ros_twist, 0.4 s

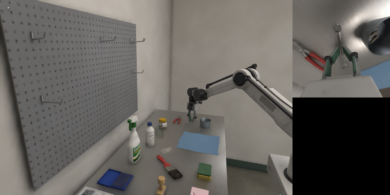R 628 -621 880, 0 0 -100, -89 46 0, 13. Camera 448 927 1500, 34 -90 -26, -94 -35 -1

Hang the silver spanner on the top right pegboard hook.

twist: {linear: {x: 0.000, y: 0.000, z: 0.056}, angular: {x: 0.00, y: 0.00, z: 0.00}}
gripper: {position: 0.000}
